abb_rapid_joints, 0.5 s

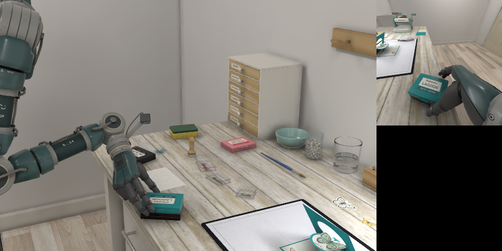R joints -21 10 -8 123 -47 -102 133, 319 -317 37, 48 -33 -82, -51 -86 5, 93, tips 15 -7 124, 23 101 125, 6 101 125, -10 41 63, -22 39 56. Torso joints 723. Camera -19 -1317 605, 38 86 -33, 91 -41 -1
MoveAbsJ [-21.4,10.0,-8.0,123.0,-46.5,-101.6,133.2], vmax, fine, tool0;
g_MoveTo 93.1;
Set_thumb [15.4,-7.0,124.4];
Set_index [23.4,101.5,125.2];
Set_middle [6.3,100.7,125.1];
Set_ring [-9.7,40.5,63.1];
Set_little [-21.5,39.4,55.9];
Set_torso [723.5];

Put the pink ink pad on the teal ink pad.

MoveAbsJ [-16.1,10.5,-10.4,129.3,-47.1,-108.4,124.2], vmax, fine, tool0;
g_MoveTo 96.0;
Set_thumb [15.4,-9.9,123.4];
Set_index [23.4,103.5,125.2];
Set_middle [6.3,103.6,125.1];
Set_ring [-9.7,40.4,66.1];
Set_little [-21.7,39.4,58.9];
